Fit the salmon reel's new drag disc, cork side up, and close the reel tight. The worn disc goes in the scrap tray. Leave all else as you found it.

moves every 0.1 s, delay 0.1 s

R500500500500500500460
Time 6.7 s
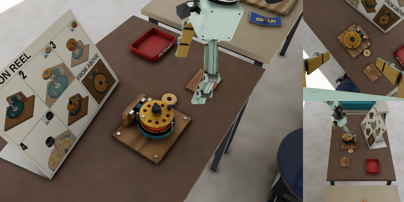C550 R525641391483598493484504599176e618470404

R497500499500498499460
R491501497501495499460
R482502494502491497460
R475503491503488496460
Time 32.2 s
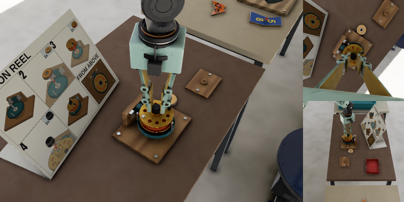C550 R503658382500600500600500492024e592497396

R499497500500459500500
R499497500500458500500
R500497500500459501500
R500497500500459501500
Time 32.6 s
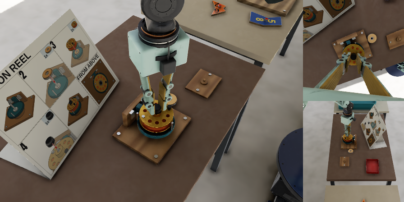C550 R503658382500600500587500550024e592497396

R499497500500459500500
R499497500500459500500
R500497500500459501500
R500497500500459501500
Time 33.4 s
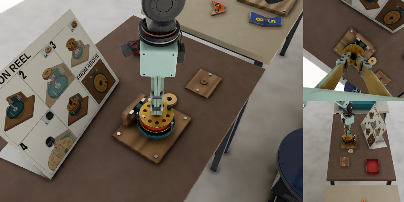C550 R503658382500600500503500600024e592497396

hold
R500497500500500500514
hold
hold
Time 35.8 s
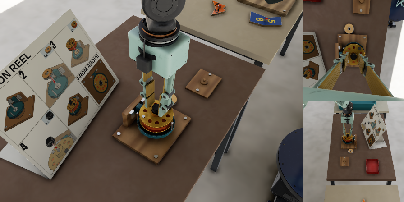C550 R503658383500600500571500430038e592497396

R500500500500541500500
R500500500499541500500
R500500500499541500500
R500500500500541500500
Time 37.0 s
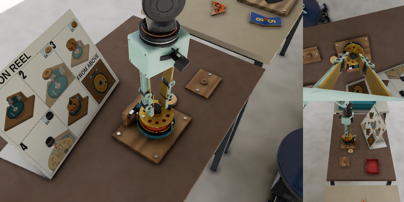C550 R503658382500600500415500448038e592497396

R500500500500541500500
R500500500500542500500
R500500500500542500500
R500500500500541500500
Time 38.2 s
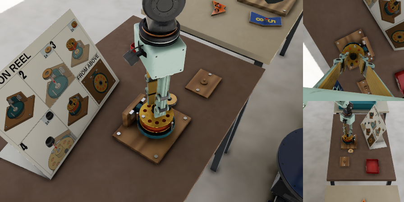C550 R503658382499600500466500594038e592497396

R500500500
hold
hold
R500500500500500500462
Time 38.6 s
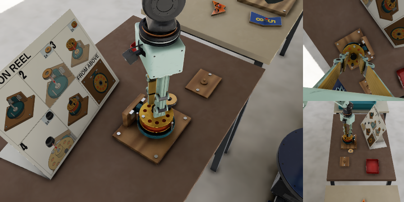C550 R503658382500600500468500595038e592497396

hold
hold
hold
hold
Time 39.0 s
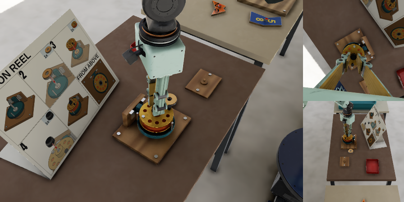C550 R503658382500600500468500595026e592497396

hold
R500500500500496500500
R500500500500482500500
R500500500500467500500
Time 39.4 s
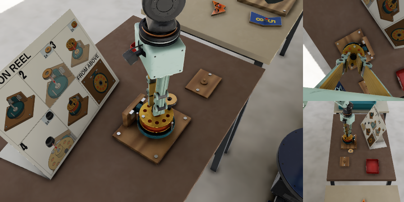C550 R503658382500600500464500593025e592497396

R500500500500459500500
R500500500501458500500
R500499501501459500500
R500499501500459500500
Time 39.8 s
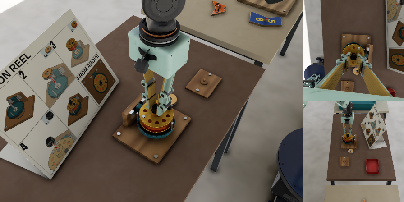C550 R503658382500600500418500558025e592497396

R500499501500459500500
R500499500501459501500
R500499501501459500500
R499499501500458500500
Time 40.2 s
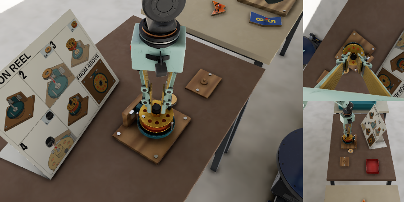C550 R504658382500600500400500501025e592497396

R499499501500459500500
R499499501501459501500
R499499501501459501500
R499498501500459500500
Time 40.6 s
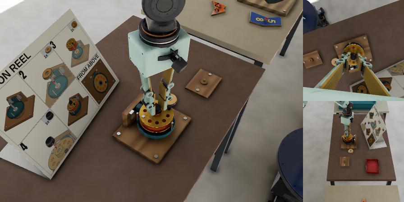C550 R504658382500600500417500444025e592497396

R499498501500459500500
R499498501500458501500
R499498501501459501500
R499498500501459501500
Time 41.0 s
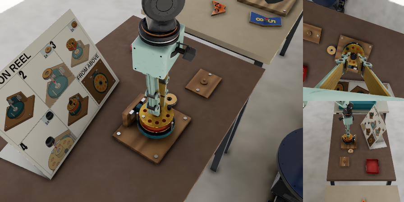C550 R504658382500600500464500407025e592497396

R499498500500459500500
R499498500500459501500
R499498500501458500500
R499498500500458501500
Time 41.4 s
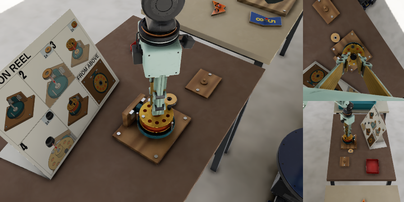C550 R504658382500600500524500403025e592497396

R499498500500459500500
R499497500500459501500
R499497500500459501500
R499497500500459501500
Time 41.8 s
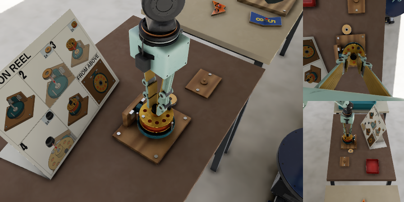C550 R504658383500600500580500440025e592497396

R499497500500459501500
R499497499501459500500
R499497499500459500500
R499497499500458501500
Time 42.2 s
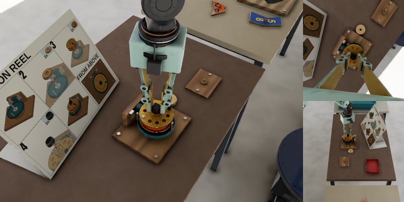C550 R503658383500600500599500488025e592497396

R499497500499458501500
R499497499500459501500
R500497500500459501500
R500497499500459501500
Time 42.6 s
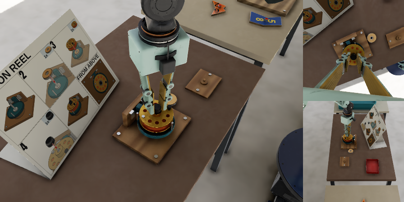C550 R503658383500600500588500547025e592497396

R500497500500459500500
R500497499500459500500
R500497500500459500500
R500497500500459500500
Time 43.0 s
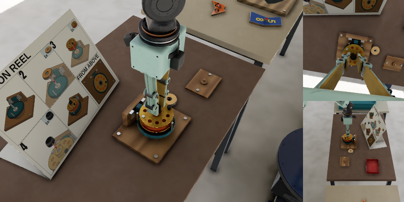C550 R503658383500600500546500589025e592497396

R500497500500461500500
R500497500500475500500
hold
hold
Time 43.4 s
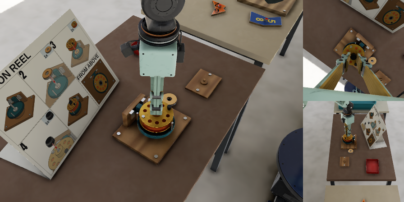C550 R503658382500600500502500600025e592497396

hold
R500497500500500500512
hold
hold
hold
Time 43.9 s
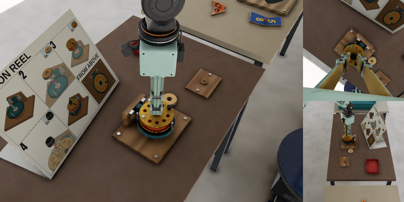C550 R503658382500600500502500600031e592496396

hold
hold
R500500500500509500500
R500501500500525500500
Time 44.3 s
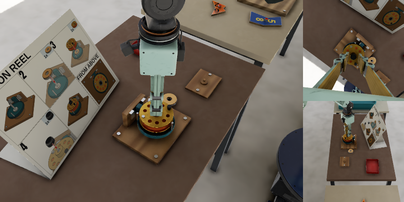C550 R503657382500600500504500600038e592496396

R500501500500538500500
R500501500500542500500
R500500500500542500500
R500500500500542500500
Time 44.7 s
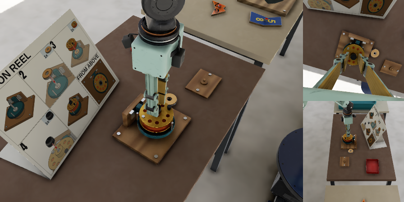C550 R503658382500600500547500588038e592496396

R500500500500541500500
R500501500500541500500
R500501500500541500500
R500500500500541500500
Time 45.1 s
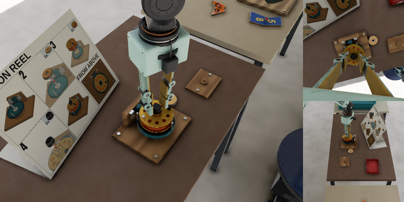C550 R503658382500600500589500545038e592497396

R500500500500542500500
R500500500500542500500
R500501500500542500500
R500500500500541500500
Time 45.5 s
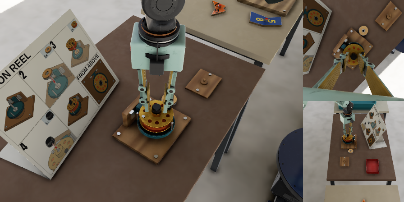C550 R503658383500600500599500485038e592497396

R500500500500541500500
R500500500500541500500
R500500500500532500500
R500500500500517500500
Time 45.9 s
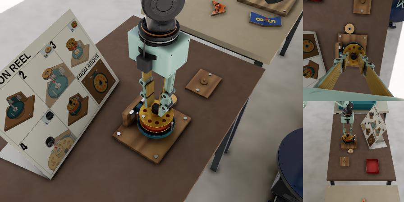C550 R503658383500600500573500432038e592497396

hold
hold
R500500500500499500462
hold
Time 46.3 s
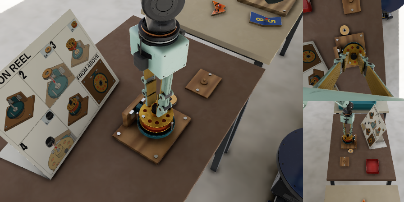C550 R503658383500600500562500421038e592497396

hold
hold
hold
hold
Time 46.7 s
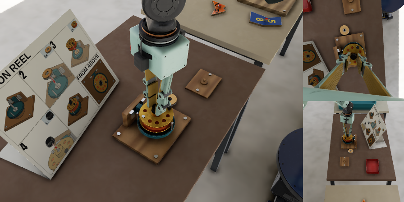C550 R503658382500600500562500422025e592497396

R499500500500497500500
R499500500500483500500
R500500500500467501500
R500499500500458501500
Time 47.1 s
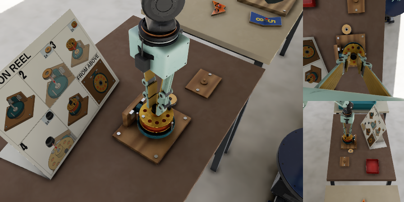C550 R503658382500600500574500432025e592497396

R499499500500457500500
R499499500501457500500
R499499500501457500500
R499499500500457500500
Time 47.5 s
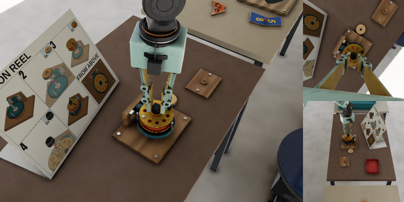C550 R503658382500600500600500497025e592497396

R499498500500458500500
R499498500500458501500
R499498500501457501500
R499498500500457501500
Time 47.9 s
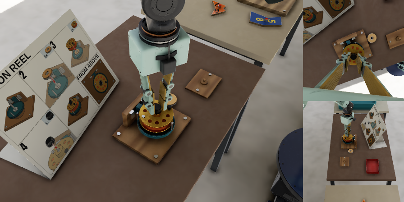C550 R504658382500600500587500549025e592497396

R499497500500458500500
R499497500500458500500
R499498500500461501500
R500500500500475501500
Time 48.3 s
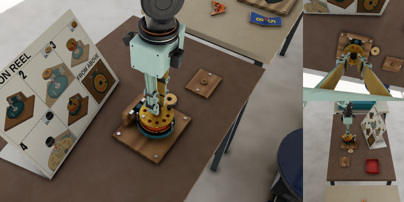C550 R503657382500600500543500590025e592497396

R500500500500490500500
hold
hold
R500492500
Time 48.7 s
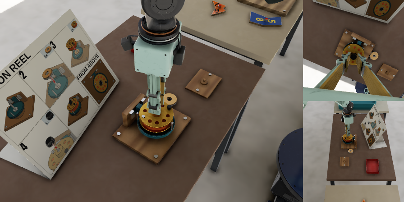C550 R503657382500600500528500596025e592496396

R503484498
R514483491500498501500
R526491482500496500500
R537502475501495500500
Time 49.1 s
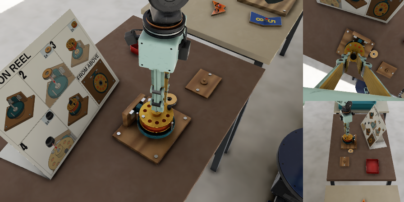C550 R507652380499600499526501596025e596492395

R542512472501495499500
R540525473500494499500
R536534476500494498500
R528544481499494498500
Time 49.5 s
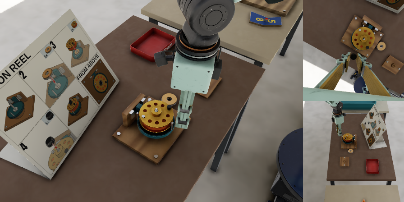C550 R523659369498600501518500598025e602487388

R521548486499494498500
R512546492499495499500
R506540496499496500500
R502529499499497500500
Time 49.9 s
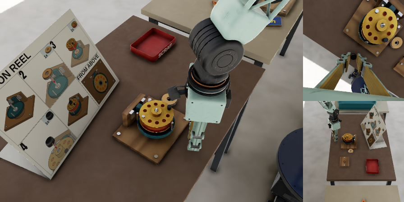C550 R531678364500600501511499599025e597495381

R501519500
R501508500
R500502500500500501500
hold
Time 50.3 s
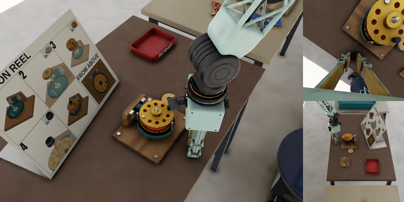C550 R531685364500600500509500600025e592501380

hold
R500500500500500500515
hold
hold
hold
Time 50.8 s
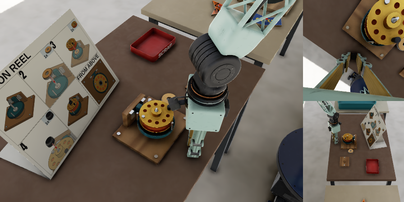C550 R531685364500600500509500600025e593500380

hold
hold
R500498500
R500491500
R500482500502500501500
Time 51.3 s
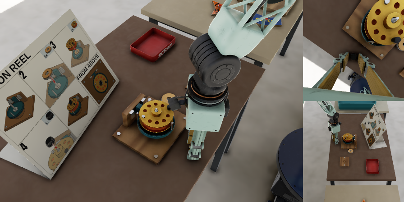C550 R531685364500600500509500600040e593500380

R500476501507499504500
R499476502513498506500
R496476503515498509500
R493477504515498510500
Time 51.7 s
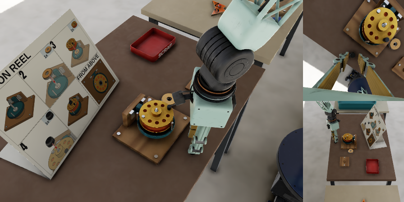C550 R531676364495600508507492599040e599494377

R492477505514498512500
R490477506514498514500
R488478507512498515500
R487478507510498515500
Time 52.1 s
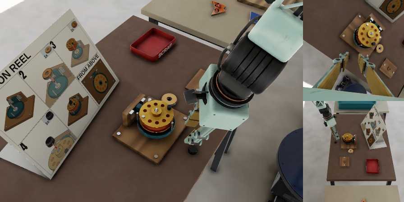C550 R528667367479594525507476597040e606488370

R486481509508498515500
R484482510505498516500
R483483511502498516500
R483484512500498516500
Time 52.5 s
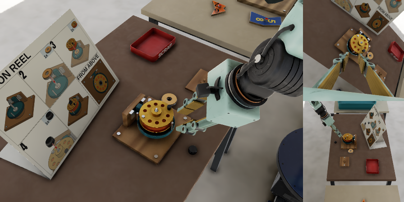C550 R522657371457584533511469594040e612483368

R482486511498498515500
R481488511496498514500
R480491513493498513500
R480493514491498512500
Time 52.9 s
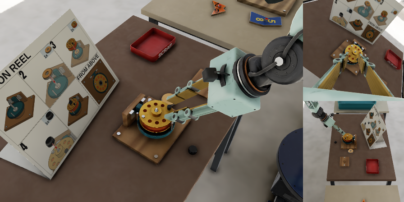C550 R515652375442576529514474596040e612482371

R480498514489498510500
R481503513487498509500
R485508510488498506500
R493510505491498503500
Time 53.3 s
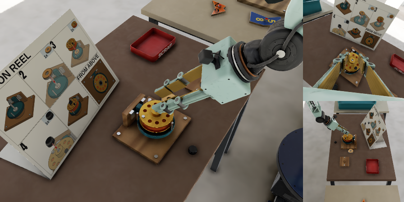C550 R507651381432571517515491598040e608482380

R498508501495498501500
hold
hold
hold
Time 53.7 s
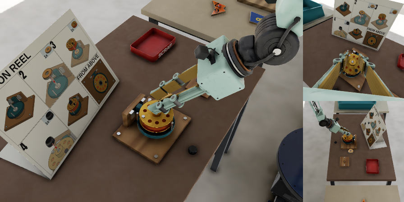C550 R505654382430570510513499599040e605484385

R500509500499500500500
R500517500
R499521500
R500516500
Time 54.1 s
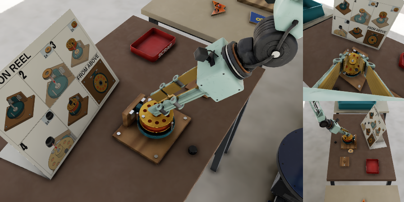C550 R505658382430571509513500599040e603487385

R501510500
hold
hold
R500500500500500500460
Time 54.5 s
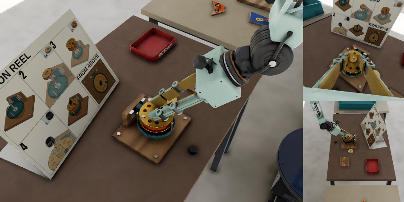C550 R505662382429570509513500599040e600490384

hold
hold
hold
hold
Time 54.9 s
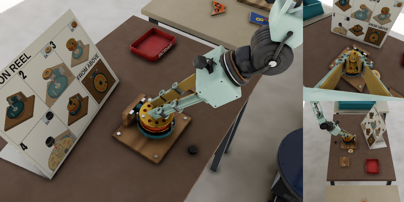C550 R505662382429570509513500599027e600490384

hold
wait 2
R500491500
R500481500
R500472500
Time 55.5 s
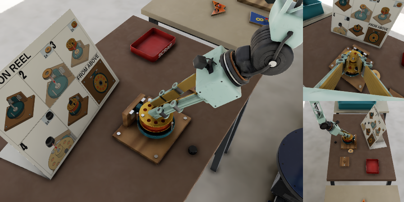C550 R505661382429570509513500599027e601490384

R500471500
R499471500
R499471498
R494478490
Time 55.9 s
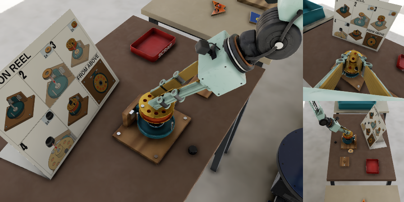C550 R505650382430570509513500599027e608481386

R488487481
R480500470
R475511463
R474520459
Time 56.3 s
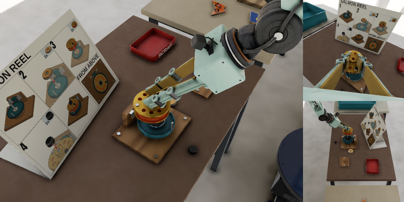C550 R500644375430571509513500599027e611479383

R475525459
R476528461
R477532463
R478536467
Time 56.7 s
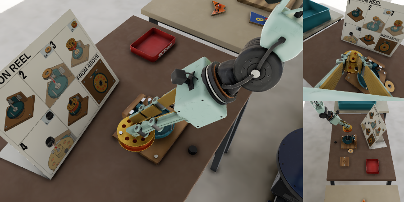C550 R490654358430571510514500599027e603491371

R481538470
R486537477
R491533485
R496525493
